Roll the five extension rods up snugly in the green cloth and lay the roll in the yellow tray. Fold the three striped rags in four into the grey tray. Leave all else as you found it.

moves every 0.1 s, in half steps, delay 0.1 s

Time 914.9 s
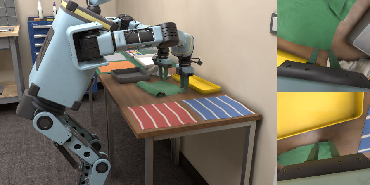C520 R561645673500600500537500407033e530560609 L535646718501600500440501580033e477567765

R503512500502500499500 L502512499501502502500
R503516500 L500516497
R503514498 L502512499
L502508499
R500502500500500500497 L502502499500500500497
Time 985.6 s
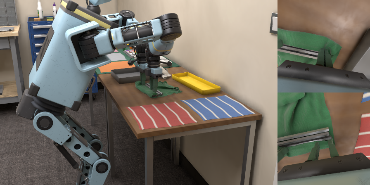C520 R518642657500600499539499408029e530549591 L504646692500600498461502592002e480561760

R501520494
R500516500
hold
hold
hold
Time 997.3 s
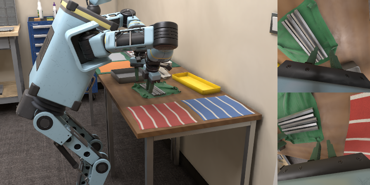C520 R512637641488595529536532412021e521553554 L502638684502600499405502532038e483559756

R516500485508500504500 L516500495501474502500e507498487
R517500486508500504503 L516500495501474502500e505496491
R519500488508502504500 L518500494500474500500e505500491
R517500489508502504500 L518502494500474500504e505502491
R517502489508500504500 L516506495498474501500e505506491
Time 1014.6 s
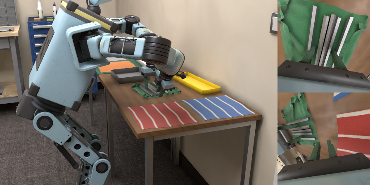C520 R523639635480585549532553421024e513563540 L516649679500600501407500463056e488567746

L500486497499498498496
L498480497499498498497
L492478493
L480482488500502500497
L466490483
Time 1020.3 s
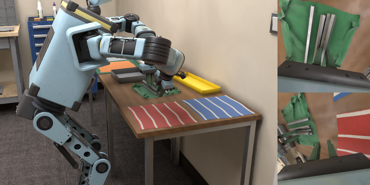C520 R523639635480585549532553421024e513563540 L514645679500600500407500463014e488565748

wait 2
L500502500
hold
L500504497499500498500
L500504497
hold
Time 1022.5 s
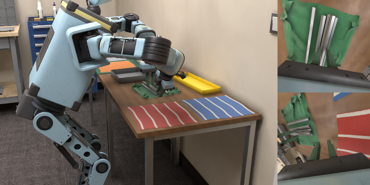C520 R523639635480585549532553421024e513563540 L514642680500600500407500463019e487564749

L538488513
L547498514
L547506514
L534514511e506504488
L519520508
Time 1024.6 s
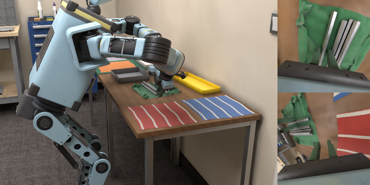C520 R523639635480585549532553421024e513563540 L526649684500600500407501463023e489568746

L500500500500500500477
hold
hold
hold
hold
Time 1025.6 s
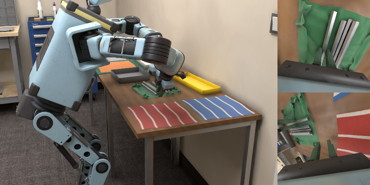C520 R523639635480585549532553421024e513563540 L526647684496600499407496463014e489568746

L494484499492500522500
L492484499490500523500
L490486497490500523500
L490488497491500525500
L489490496491500525500
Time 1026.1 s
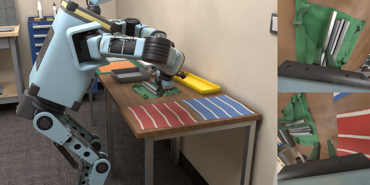C520 R523639635480585549532553421024e513563540 L525643683476596490410474464014e489571745

L486494495491500525500
L481498495492500522500
L478502492492500519500
L479504493494500515500
L483502495496500511500
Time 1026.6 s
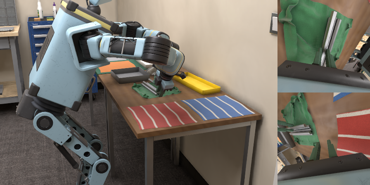C520 R523639635480585549532553421024e513563540 L520642682457589483418453467014e489576743

L490502497498500507500
hold
hold
hold
hold
L497502500
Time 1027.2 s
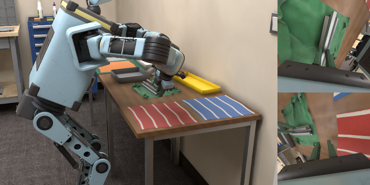C520 R523639635480585549532553421024e513563540 L518643681453586481420450468014e489577743

L497504500
L496506501
hold
L498502501
L500502500499500498500
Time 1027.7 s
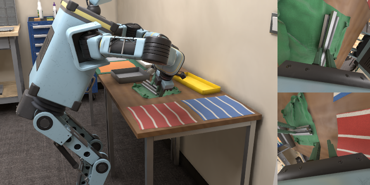C520 R523639635480585549532553421024e513563540 L517644681453586482420450468014e489578743

hold
hold
hold
L500500500500500500510
L500500500500500500503
hold
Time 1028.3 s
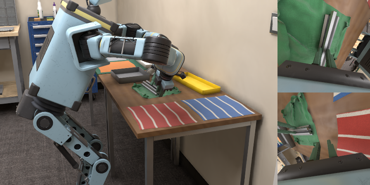C520 R523639635480585549532553421024e513563540 L517644681454587481419450468022e489578744

hold
hold
hold
L504488502
L510480503502500499509
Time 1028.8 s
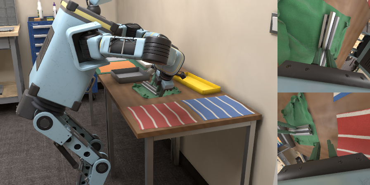C520 R523639635480585549532553421024e513563540 L517644681454587481419450468017e489577744

L508480501505500491500
L502486499508500484510
L497490500508500478500
L493492498509500475509
L492496496510500474500
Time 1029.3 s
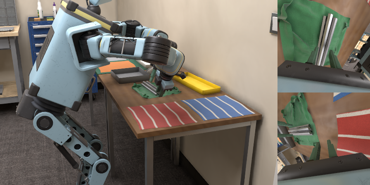C520 R523639635480585549532553421024e513563540 L518640681465593486414463466043e488571747

L492498496510500474506e496466511
L492502496510500474500
L493504498510500474505
L493506498510500477500
L495504497508500478500
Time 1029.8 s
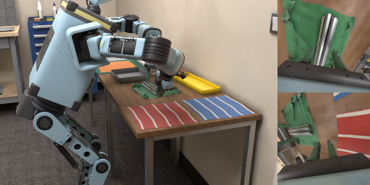C520 R523639635480585549532553421024e513563540 L516640680489599496408488463056e487564748

L495506497506500485500
L496504498504500489500
hold
L500502500500500497503
hold
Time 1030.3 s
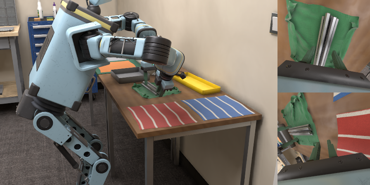C520 R523639635480585549532553421024e513563540 L515641680500600500407500463058e488562748

hold
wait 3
L500506500
L500516500
L500526500
L501530502
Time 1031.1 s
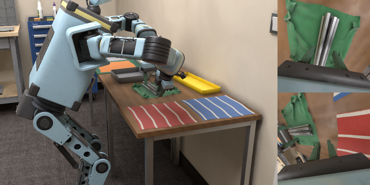C520 R523639635480585549532553421024e513563540 L515643680500600500407500463059e488564748

L500526500
L500520500
L500510500
L500504500
hold
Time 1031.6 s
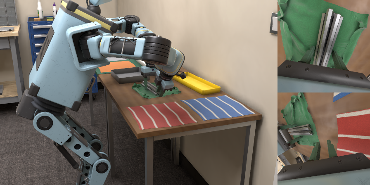C520 R523639635480585549532553421024e513563540 L515649680500600500407500463059e488567747

hold
L500500500500500500497
L500500500500500500496
L500500500500500500497
hold
L500500500500500500497
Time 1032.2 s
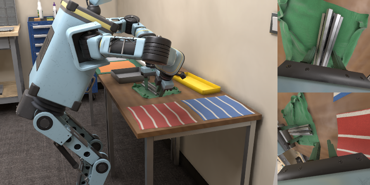C520 R523639635480585549532553421024e513563540 L515649680500600500407500463053e488567747

L499500498
L499500498500500500497
hold
L500500500500500500497
hold
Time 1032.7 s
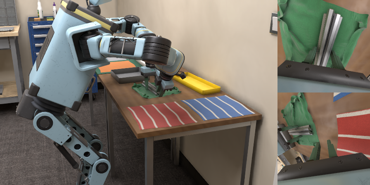C520 R523639635480585549532553421024e513563540 L515649680500600500407500463045e488567747

hold
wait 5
L500500500500500500507
hold
hold
hold
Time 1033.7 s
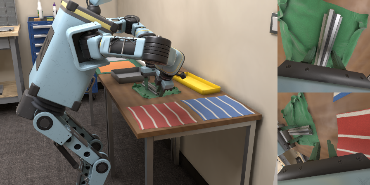C520 R523639635480585549532553421024e513563540 L515649680500600500407500463052e488567747

hold
hold
hold
hold
hold
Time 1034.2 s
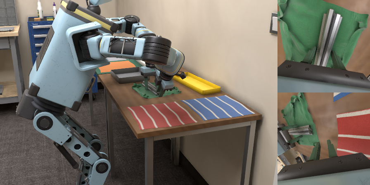C520 R523639635480585549532553421024e513563540 L515649680500600500407500463052e488567747

hold
L500484500
L500468500
L500460500500502500500
L500462500500506500496
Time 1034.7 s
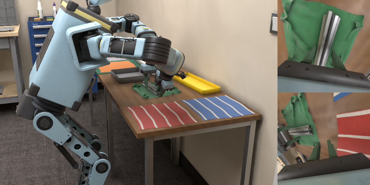C520 R523639635480585549532553421024e513563540 L515643680500600500407500463052e488564748

L498472501500514500500e497478505
L495482504500522500494e497484505
L492488506499526498500e495490509
L491490507500528497500e495492509
L488492507500528497500e493492513
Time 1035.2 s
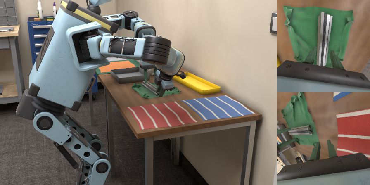C520 R523639635480585549532553421024e513563540 L514638681501600500402501482045e486560750

L486494508500528500495e493492513
R496500501497500500500 L485494510500528500500
R491498502496500498500 L485496510502526499500
R487496505495500497500 L483496508500526497500
R483498508492500496500 L483500508500528497496
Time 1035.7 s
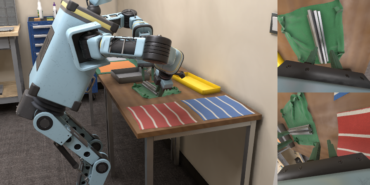C520 R522638635481586547532551420024e514562540 L510637683503600500400503508040e484558753

R485498510490500497500 L485500507500528500500
R485498510488500497500 L487500505500526500500
R486498511489500496500 L488500504499526498500
R486498511489500496500 L487500505499528498496
R487498513489500496500 L487500505500528500500
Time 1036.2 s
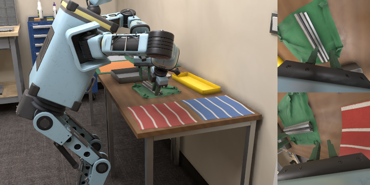C520 R518638638485591538534541415024e518558546 L506637685504600498406504533032e483559756

R488500514488500494500 L488502504500526500500
R488500514489500496500 L488502504499526498500
R487500513489500496500e517478538 L487502505499526498500
R488500514489500496500 L485502504500528500500e495492507
R487500515489500496500 L485502504500528500496
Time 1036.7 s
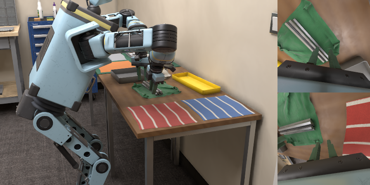C520 R514638642489595529535531412024e522553556 L502637686503600497417505556032e481558759

R487500515489500496500 L487502503499526498500
R484504515488500497500 L484506502499526498495
R485500517488500494500 L486502501499528498500
R484502518488500494500 L486502501500528500500
R484504518489500496500 L483504501500528500500
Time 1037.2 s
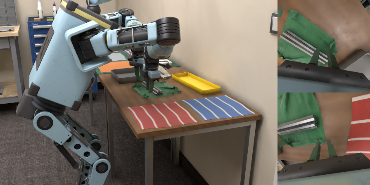C520 R510638646493598518536519409024e526549569 L498638686504600495434506575026e480558761

R486506518489500496500 L483506498499526498500
R488506517489500496500 L483508498500526500500
R490506516489500496500 L482512496503526500500
R493510513490500497500 L482518496503526500500
R496514511492500496500 L482520496501522502500
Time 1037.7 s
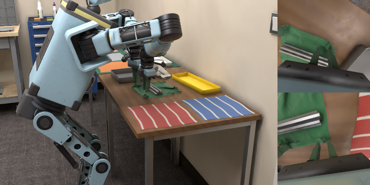C520 R507640651497600508537509407024e529548582 L494641686503600495454506589026e480560760

R496514508493500498500 L485518497500516500500
R497512505 L490514497500512500500
R498508501 L494508499
R500504500
R500500500499500498500
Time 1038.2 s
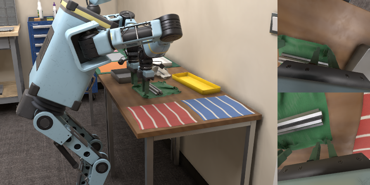C520 R507643652498600505537506407024e529549586 L491644685502600495463505593026e481562760

R500500500
hold
hold
R499502496498500501500 L501502504503502500500
R499506493497500500500 L499506508506502501500
R499512493495500497500 L499514508507500502500e507496492
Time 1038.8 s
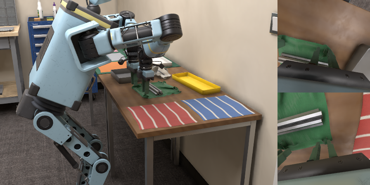C520 R506643651498600504537504407024e530549586 L491644686501600496463504593026e481562760

R499518496493498498500 L499520506507500502500
R499520498 L500520503
R500518500497500500500 L501518502503500500500
R500512500
L500504500
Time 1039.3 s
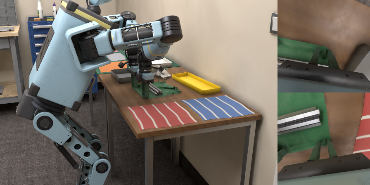C520 R506647651499600500537500407024e530552590 L491649687500600500463500593026e482563757

hold
hold
R500500503502500499490 L500500500498500501490
R500498503502500499490 L502502499498500501490
R497498502500500500490 L502502499500500500490
R498500501500500500495 L500500497499500498493
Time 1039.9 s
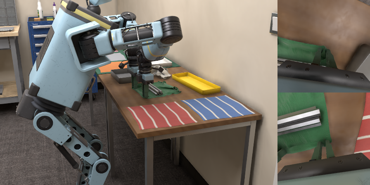C520 R506647651500600501537500407014e530552590 L491649687500600500463500593013e482564757

hold
L500500500500500500500
hold
hold
R500500500500500500495 L500500500500500500495
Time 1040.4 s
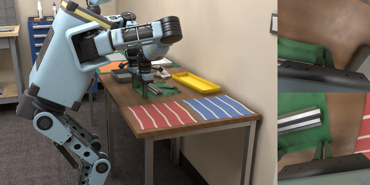C520 R506648651500600501537500407007e530552590 L491649687500600500463500593008e482564757

hold
hold
R501500502
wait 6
R500490500 L502492499
R501480502503500500500e495482497 L503480500497500500500
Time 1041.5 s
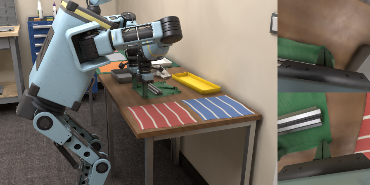C520 R506647651500600500537500407002e530551590 L491649687500600500463500593002e482563757

R508468504504500502500 L508468504496500498500
R512460506 L513460507496500498500
R523454510501502502500 L523454510
R528454513 L530454512e487468515
R538460516 L536458517e487470513
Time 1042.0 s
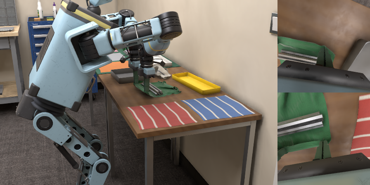C520 R510638653499600503537503407002e528545586 L495639688501600497463503593002e479557761

R543466519 L540466519e489478511
R547476521 L547476521e492488509
R550486522 L550486522e495496507
R553500522 L553498522e498504504
R553512522 L553510522e501512502
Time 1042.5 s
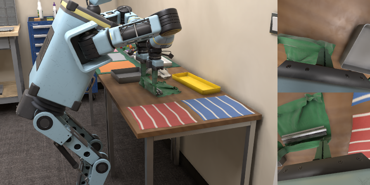C520 R522630659498600503537503407002e528544588 L507632694501600497463503593002e477554763

R549524520 L550524522e503514500
R543530519 L545532518
R531538514 L531536511
R518542506 L518540506
R510534503502500499500 L508534504499498498500
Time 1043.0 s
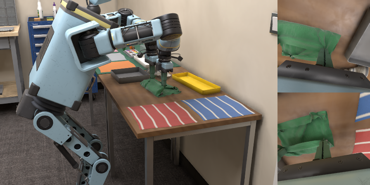C520 R533638663498600502537503407002e530551592 L518639698501600497463503593002e479560762

R503526500 L503526500
R500512500 L501514502
hold
R500500500
hold
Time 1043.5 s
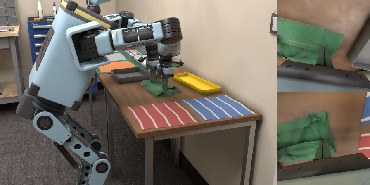C520 R533643663499600503537503407002e531553593 L519644699501600497462503593002e479562762

hold
R500504500 L500504500
R498510501500498500500 L499508498500502500500
R497516500 L496514498
R496518498 L496516498
